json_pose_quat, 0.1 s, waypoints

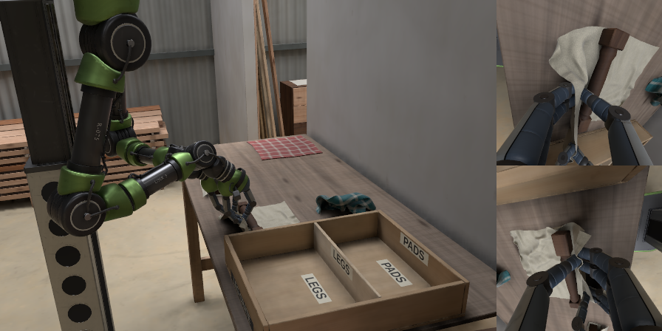R 364 -125 82, 18 4 -98, -98 3 -18, 0, tips 0 -6 145, 12 5 146, -12 5 147. L 357 -9 56, 39 -7 -92, 92 14 38, 0, tips 0 7 147, 12 -3 148, -12 -5 148. Base. Camera 96 -1283 685, 23 91 -35, 96 -26 -4
{"right": {"position": [0.364, -0.125, 0.082], "rotation": [0.080, -0.694, 0.714, -0.051], "gripper": 0.000, "thumb": [0.000, -0.006, 0.145], "index": [0.012, 0.005, 0.146], "middle": [-0.012, 0.005, 0.147]}, "left": {"position": [0.357, -0.009, 0.056], "rotation": [0.173, 0.649, 0.734, 0.104], "gripper": 0.000, "thumb": [0.000, 0.007, 0.147], "index": [0.012, -0.003, 0.148], "middle": [-0.012, -0.005, 0.148]}, "base": [0.000, 0.000, 0.000]}

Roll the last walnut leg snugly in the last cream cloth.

{"right": {"position": [0.364, -0.126, 0.082], "rotation": [0.079, -0.694, 0.714, -0.051], "thumb": [0.000, 0.008, 0.138], "index": [0.012, -0.005, 0.141], "middle": [-0.012, -0.007, 0.141]}, "left": {"position": [0.357, -0.005, 0.058], "thumb": [0.000, 0.001, 0.144], "index": [0.012, 0.003, 0.146], "middle": [-0.012, 0.000, 0.146]}}
